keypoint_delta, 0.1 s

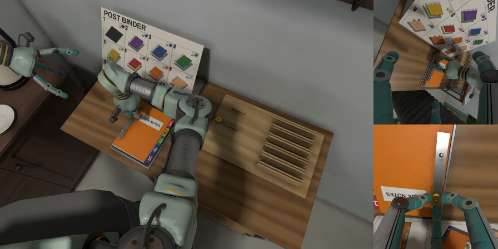R -228 816 404, 2 100 -1, -60 2 80, 17, tips 0 -16 145, 13 11 146, -13 10 144. L -423 632 465, 70 71 12, 57 -65 50, 142, tips 0 82 147, 71 -41 147, -71 -41 147. Base. Camera 866, -2 92 40, 100 3 0

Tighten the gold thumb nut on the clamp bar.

R500501500503500495498501503t500499500i501501500m499501500 L500500500500500500499500500 B500500500
